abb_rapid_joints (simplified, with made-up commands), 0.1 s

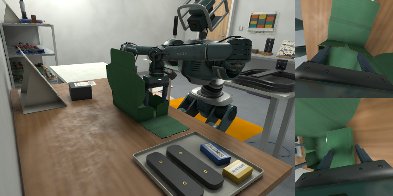R joints 90 47 -85 115 -99 65 -114, 477 -90 85, 34 40 -85, 14 -92 -37, 69. L joints 110 36 -107 100 106 -83 150, 459 148 84, 0 0 -100, 100 0 0, 88. Torso joints 243. Base. Camera 965 807 399, -54 -77 -34, -82 56 3
T_ROB_R: MoveAbsJ [89.8,46.8,-85.1,114.7,-98.7,64.7,-114.0], v10, fine, tool0;
T_ROB_R: g_MoveTo 69.3;
T_ROB_L: MoveAbsJ [110.5,36.5,-107.0,100.3,105.5,-83.0,150.4], v10, fine, tool0;
T_ROB_L: g_MoveTo 88.1;
Set_torso [242.9];
Set_base [0.0,0.0,0.0];

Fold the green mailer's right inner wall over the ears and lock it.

T_ROB_R: MoveAbsJ [87.6,48.1,-84.1,114.3,-96.9,60.7,-117.4], v100, fine, tool0;
T_ROB_R: g_MoveTo 62.3;
T_ROB_L: MoveAbsJ [109.6,36.5,-107.5,100.4,105.0,-82.0,150.4], v50, fine, tool0;
T_ROB_L: g_MoveTo 88.5;
